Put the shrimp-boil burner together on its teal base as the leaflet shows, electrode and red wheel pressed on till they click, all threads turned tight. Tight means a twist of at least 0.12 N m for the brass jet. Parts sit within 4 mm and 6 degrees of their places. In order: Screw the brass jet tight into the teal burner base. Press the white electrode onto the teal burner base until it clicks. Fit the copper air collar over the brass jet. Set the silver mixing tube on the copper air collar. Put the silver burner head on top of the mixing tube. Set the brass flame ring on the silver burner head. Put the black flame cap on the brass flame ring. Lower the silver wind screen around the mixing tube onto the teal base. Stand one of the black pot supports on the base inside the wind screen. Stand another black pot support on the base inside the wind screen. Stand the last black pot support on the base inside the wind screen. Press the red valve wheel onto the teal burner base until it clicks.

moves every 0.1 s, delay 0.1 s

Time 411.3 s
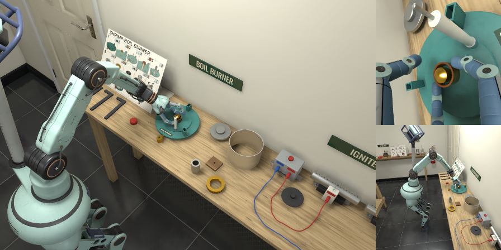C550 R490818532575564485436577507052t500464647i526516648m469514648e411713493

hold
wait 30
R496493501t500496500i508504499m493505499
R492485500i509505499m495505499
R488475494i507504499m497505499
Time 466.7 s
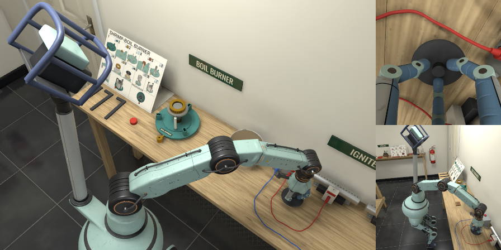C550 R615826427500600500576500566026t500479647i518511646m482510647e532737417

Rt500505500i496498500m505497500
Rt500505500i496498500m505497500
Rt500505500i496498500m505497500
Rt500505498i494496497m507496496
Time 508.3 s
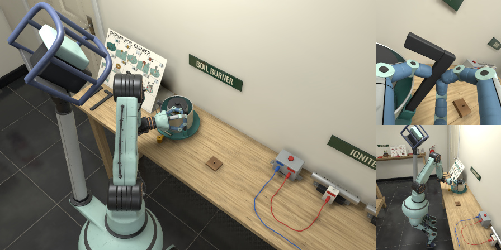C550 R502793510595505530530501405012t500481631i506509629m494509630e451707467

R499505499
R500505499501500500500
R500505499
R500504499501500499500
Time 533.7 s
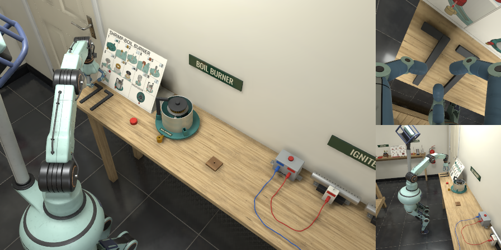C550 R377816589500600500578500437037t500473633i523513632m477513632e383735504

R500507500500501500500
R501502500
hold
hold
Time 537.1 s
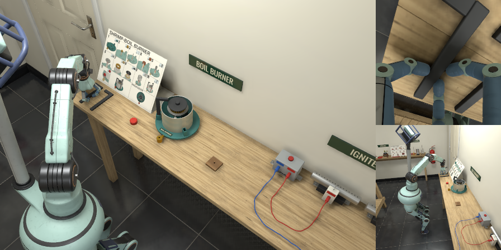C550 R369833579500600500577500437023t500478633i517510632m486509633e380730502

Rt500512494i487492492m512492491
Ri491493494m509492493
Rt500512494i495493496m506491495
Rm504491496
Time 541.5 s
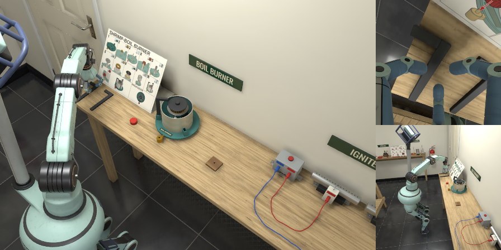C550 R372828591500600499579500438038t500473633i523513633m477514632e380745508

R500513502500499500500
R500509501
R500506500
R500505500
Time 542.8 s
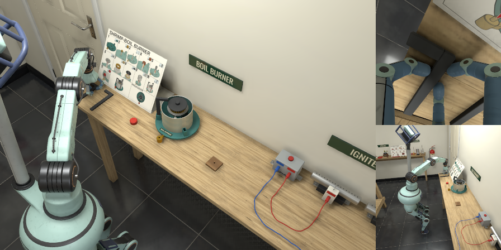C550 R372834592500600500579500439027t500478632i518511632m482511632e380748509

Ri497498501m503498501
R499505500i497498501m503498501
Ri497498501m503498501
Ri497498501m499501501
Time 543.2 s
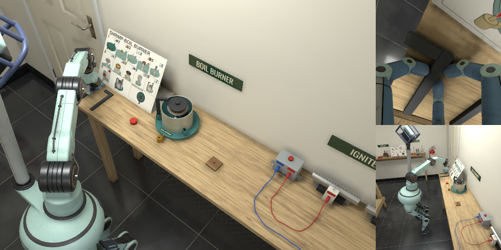C550 R372834592500600500579500439022t500476632i514508632m486508632e380748509

Rt500505499i496497498m504498498
Rt500515492i485491487m516491487
Rt500523486i476486476m525485476
Rt500524484i477484474m523484475
R500505499t500525484i480482478m519482479
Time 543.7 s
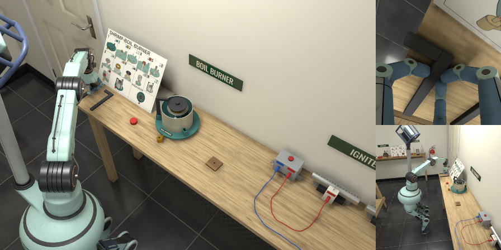C550 R372834593499600500579500439013t500479630i507509628m494509627e380748509

hold
hold
Rt500525482i481481476m521483475
hold
Ri479483474
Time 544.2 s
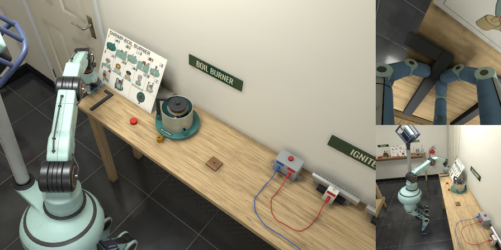C550 R372834593499600500579501439012t500479631i506509629m494509629e380748509

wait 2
R501497499
R501487499500499499500
R500469499502499500500
R498454498505498502500
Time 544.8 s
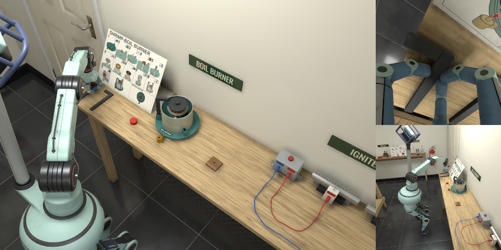C550 R372828592500600501580501440011t500480631i506509630m495509629e380743508

R498446496508497503500
R497445493510496503500t500523483i478482472m520482473
R495445492512496504500
R495444491513496504500
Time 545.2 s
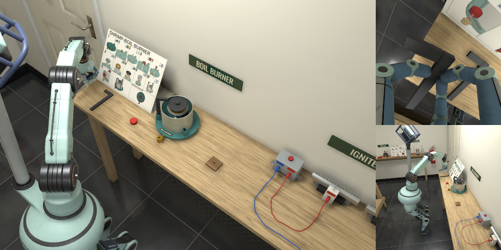C550 R370805591495599516583513445011t500480631i506509630m495509630e382721497

R497445489514496504500
R500447487515496504500
R509451482515498503500
R518455477515500502500
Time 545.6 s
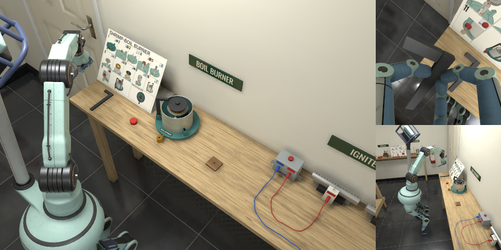C550 R370782585488592538584529454011t500480631i506509630m495509630e386700478

R528465473514502501500
R535474470512504500500
R542484468511506499500
R544492467511507498500
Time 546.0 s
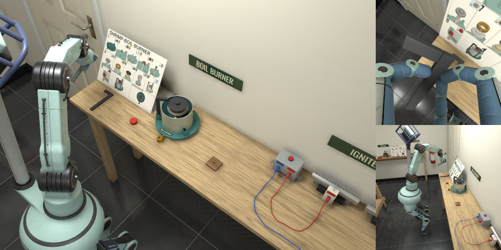C550 R385770573491583556582538457011t500480631i506509630m495509630e392687457

R545497468510507497500
R545500469510508496500
R545501469510509495500
R544501469510510494500
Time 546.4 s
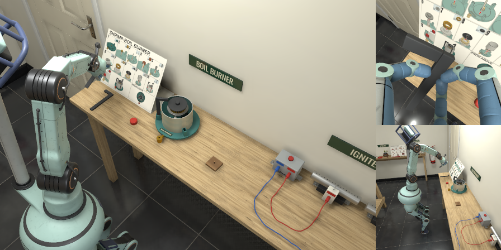C550 R405769560502572569579541454011t500480631i506509630m495509630e394682441

R545501469509511493500
R546501469509511492500
R547501469509511491500
R547501469508511490500
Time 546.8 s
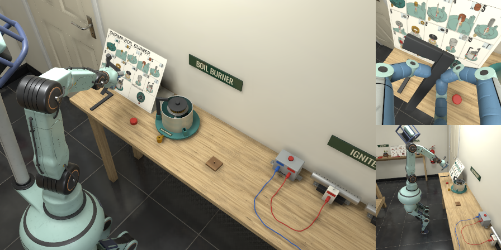C550 R424769547522560577575540448011t500480631i506509630m495509630e392680430

R547502468507512489500
R546502469506513489500
R546501470505513488500
R545501471504513488500
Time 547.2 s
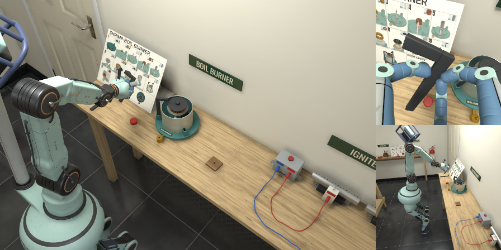C550 R445769534544547577571533438011t500481631i506509630m495509630e391680428

R545502471503514488500
R546502471502514487500
R545501471501514487500
R545501472501514487500
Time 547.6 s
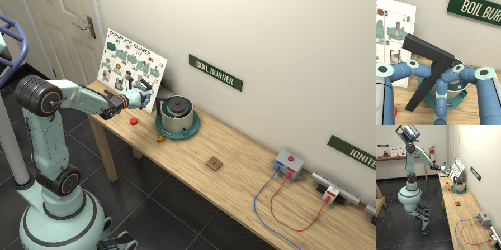C550 R465769520566533567563523426011t500481631i506509630m495509630e394680432

R545502473500514488500
R546503472499514488500
R546503474498514488500
R547506477497514488500
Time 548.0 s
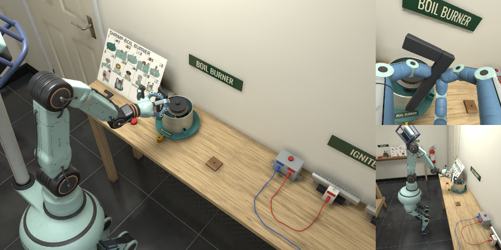C550 R485769507583520552551512415011t500481631i506509630m495509630e401683440

R546513488497512489500
R541521499497509490500
R526526511497505493500
R511528518497501497500
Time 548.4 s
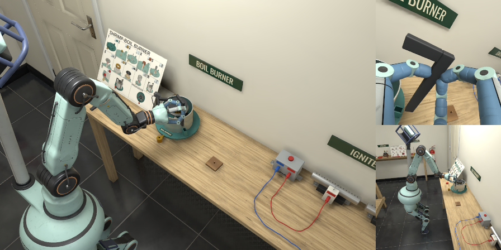C550 R502777505591509539540501408011t500481631i506509630m495509630e416692454

R501522516
R498514510
R498506504500500500500
hold
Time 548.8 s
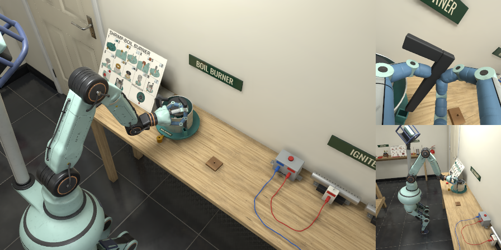C550 R502783509591509540540499408011t500481631i506509630m495509630e420697460

R500500501
R500500501501500500500
hold
hold
R499506500501504499500
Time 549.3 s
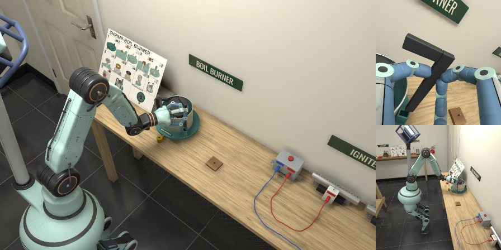C550 R502783509591509540540500408011t500481631i506509630m495509630e421697460

R498512500502507499500
R498513501502507499500
R498510501502506499500
hold
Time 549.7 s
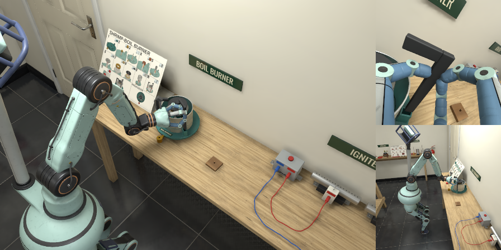C550 R501788509595506532532501405011t500481631i506509630m495509630e422702467

hold
hold
hold
R500501500
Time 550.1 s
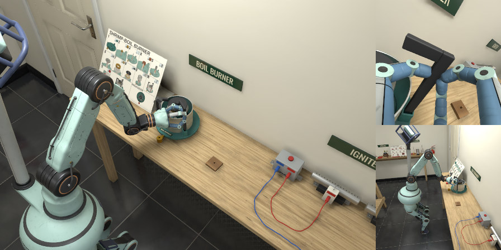C550 R501788509595506530530502405011t500481631i506509630m495509630e422703467

R500502500
R500503500
R499504500
R499505500
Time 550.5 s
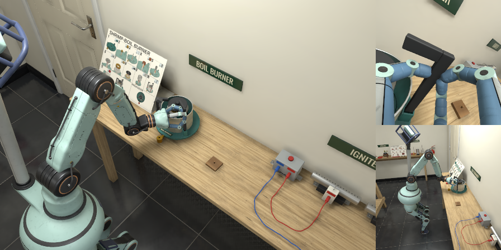C550 R501790509595506530530502405011t500481631i506509630m495509630e423704468

R500505500
R500505500
R500505499501500500500
R500505499
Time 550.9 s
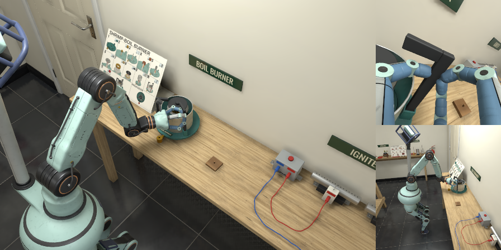C550 R501792509595506530530502405011t500481631i506509630m495509630e424706470

R501505499501499500500
R501505500
R500504499501499501500
R500504499
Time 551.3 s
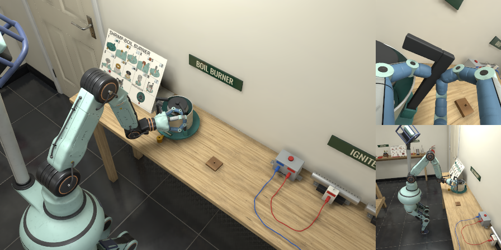C550 R501795509595506531531504405011t500481631i506509630m495509630e426707470

R500505499500499500500
R501505500500499500500
R501505499501499501500
R500504499
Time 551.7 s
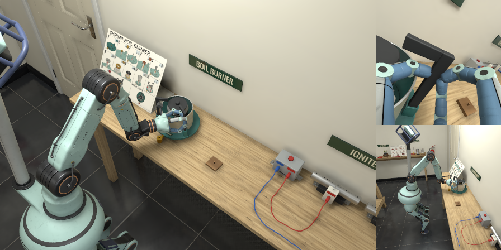C550 R501797509594506533532504406011t500481631i506509630m495509630e427709471

R500504500
R500506500
R500506500
R500505499
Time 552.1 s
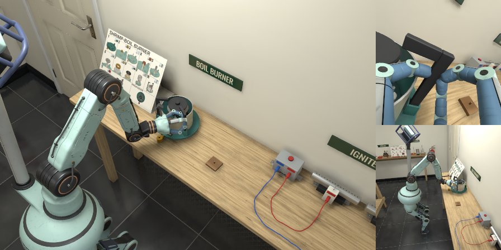C550 R501799509594506533532505406011t500480631i507509630m495509630e428710472

hold
R500500500
hold
hold
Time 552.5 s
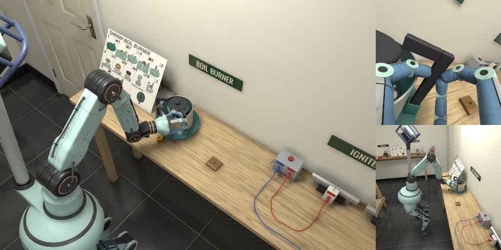C550 R501799509594506533533505406011t500480631i507509630m495509630e428710472

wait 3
R500500499t500517489i483487482m516487482
Rt500505498i494495496m505495496
R501500499t500499500i501500500m499500500
Rt500497500i503502500m497502500
Rt500497499
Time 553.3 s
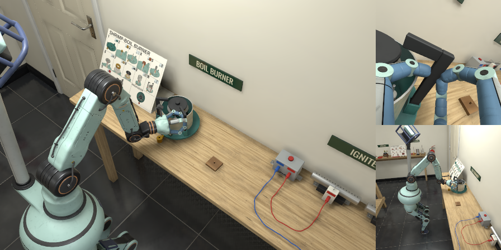C550 R501799509594507533533505406014t500478632i507509631m494509630e428710472

Rm498501500
hold
hold
hold
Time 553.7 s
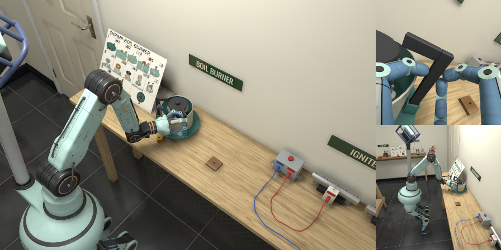C550 R501799509594507533533505406019t500476631i509511630m492511630e428710472

hold
R500500499
hold
R501500499
hold
R500500499
hold
Rt500501500
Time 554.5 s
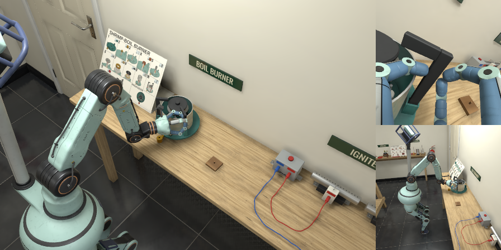C550 R502799508594507533533505406019t500475631i509511630m492511630e428710472

R498499499t500498500i507503501m492503501
R489497496t500498501i509502502m491502502
R482494494498499500500i508501502m491501502
R483492495489497501500t500500501i505500501
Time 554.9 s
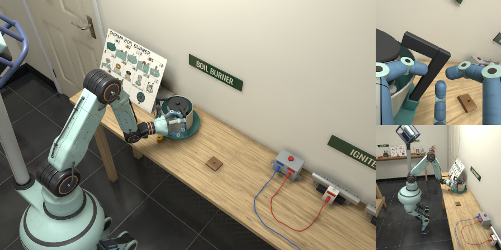C550 R497797507594507533533504406029t500473632i517512632m484512632e426708471

R490493497480494502500t500503501m497500501
R495494498475492502500
R497496499474491501500t500503500i501499500m498500500
R498496500473490500500
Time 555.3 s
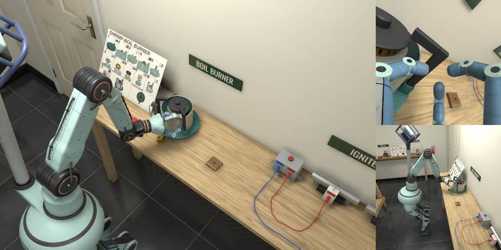C550 R494795506590521538543473414030t500476633i519512632m481512632e421699463

R498495500473489500500
R498495500474488500500
R499495500475488499500
R500495500475487498500
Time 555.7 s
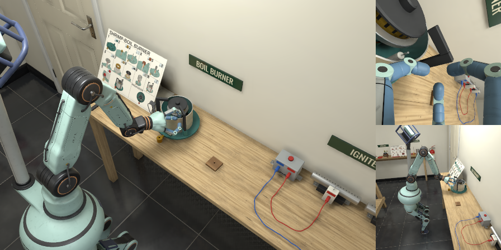C550 R493794506583536543556443439030t500477633i520511632m480512632e415692454

R500496500476486497500
R500496501476485497500
R501496501476485497500
R501496501476484497500
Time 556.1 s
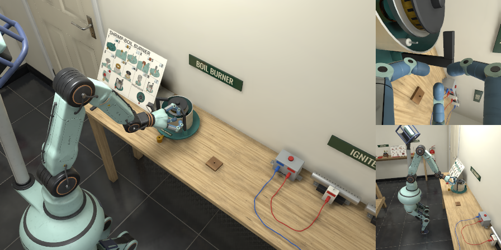C550 R493792506576548545561425477030t500477633i520511632m480512632e411688448

R501496502477483496500
R501496501478483496500
R501496501478483496500
R501496501479483496500
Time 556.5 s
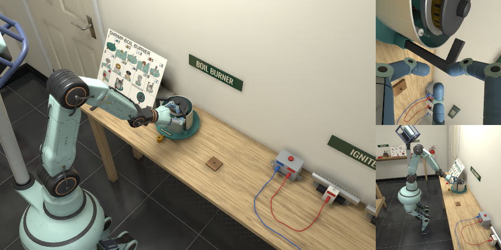C550 R493791507567559545557420519030t500477633i520511632m480512632e409686444

R502497502479482496500
R502497502480481496500
R501497502480481496500
R501497501480481496500
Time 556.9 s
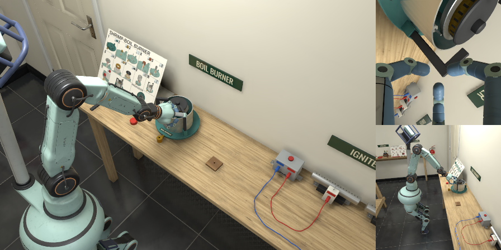C550 R493790507558569543541429557030t500477633i520511632m480512632e408685442

R502497501480480496500
R502497501480479496500
R502497502482480497500
R502497502482479497500
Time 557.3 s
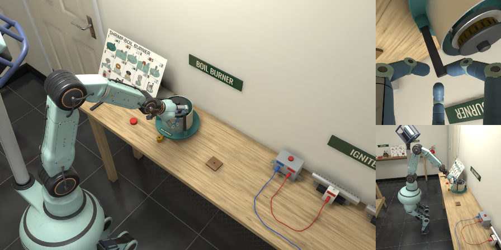C550 R494789508550578538515448584030t500477633i520511632m480512632e408686443

R501497502482478497500
R501498502482478497500
R502498502482478498500
R502498502483478498500
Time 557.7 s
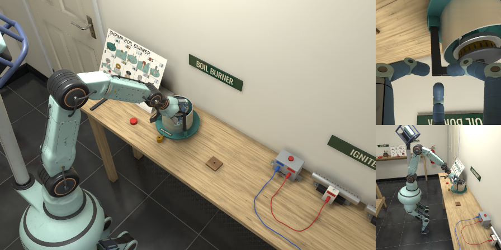C550 R494788508542585532483473595030t500477633i520511632m480512632e411687444

R502497502483478498500
R501497502483477498500
R501498502483477499500
R502498502484478500500
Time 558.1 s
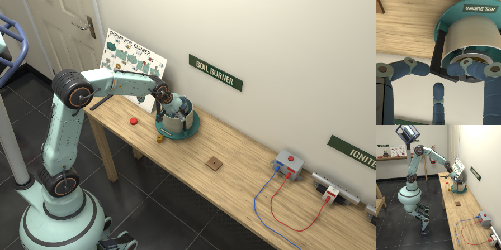C550 R495787509534591522451497587030t500477633i520511632m480512632e413688447

R502498502484477500500
R501497502484476500500
R501497502484476501500
R502498503484476502500
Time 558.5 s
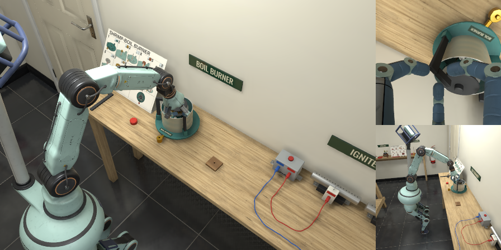C550 R495786509528596511423515563030t500477633i520511632m480512632e417691451

R502498503485477502500
R502498502485477503500
R501498502485477504500
R501498503485476504500
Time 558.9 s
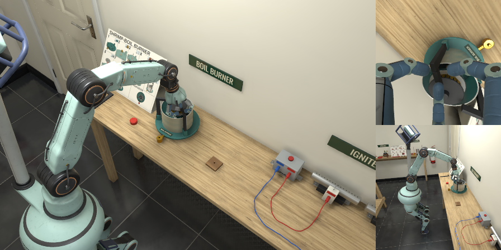C550 R496785510521598497406521527030t500477633i520511632m480512632e421696456

R501497503485477504500
R502497502486477505500
R502498502485477506500
R502498503485477507500
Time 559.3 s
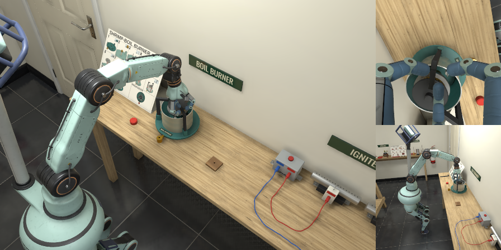C550 R496784510517597482402515489030t500477633i520511632m480512632e425701462

R502498504486478508500
R502502503489483507500
R501505502492488505500
R501504501496494502500
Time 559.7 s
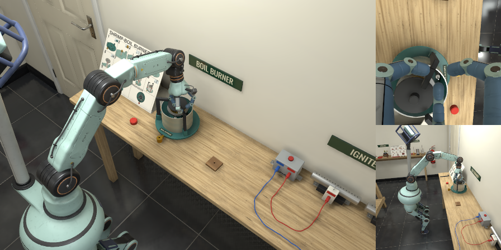C550 R497784512514594470408501461030t500477633i520511632m480512632e429708468

hold
hold
R500500500
R500505501
R499510502
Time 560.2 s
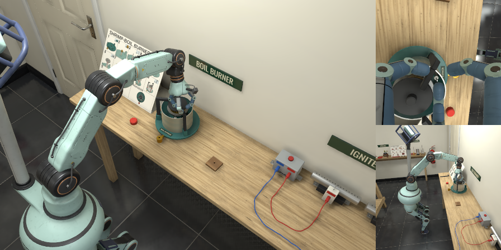C550 R497785512514594469408501460030t500477633i520511632m480512632e430709469

R499514501
R500515501
R500513500499501499500
R500509500
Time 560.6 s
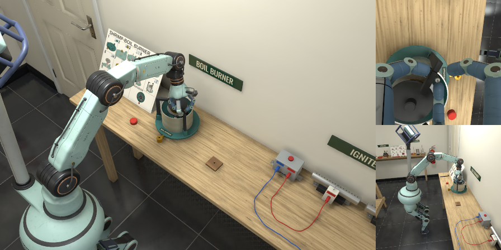C550 R497791512514594469408501460030t500477633i520511632m480512632e430710470

R500504501500500500500
hold
R500500500
hold
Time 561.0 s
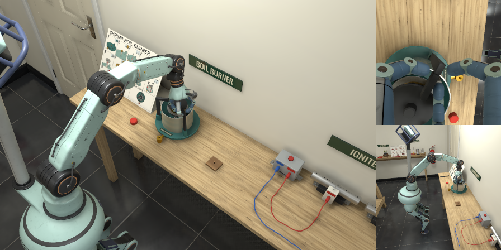C550 R497792512514594469408501461030t500477633i520511632m480512632e430711470

Rt500505500i496498500m504497500
hold
Ri496498500
Rt500504500i496498500m504498500
Ri496498500m504498500
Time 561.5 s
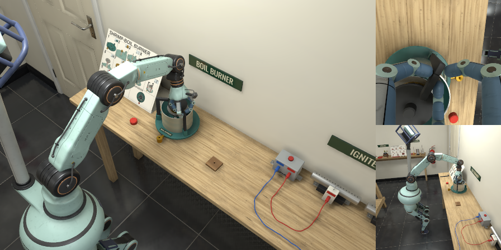C550 R497792512514594469408501461020t500483633i515509632m484509632e430711470

Rt500504500i496498500m504498500
Rt500499500i496497500m504498500
Ri501500500m504497500
Rm504497500
